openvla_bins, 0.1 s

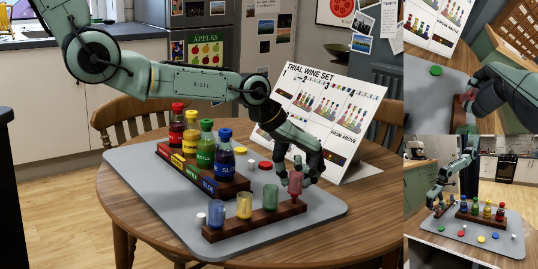R 224 107 1084, 0 94 35, 99 -4 11, 27, tips 20 34 148, 31 79 150, 8 80 150, -13 48 73. Base. Camera 576, 0 -94 -35

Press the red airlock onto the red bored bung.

122 116 134 128 128 128 26 128 129 128 128 128 128 128 128 128 128 128 128 128 128 128
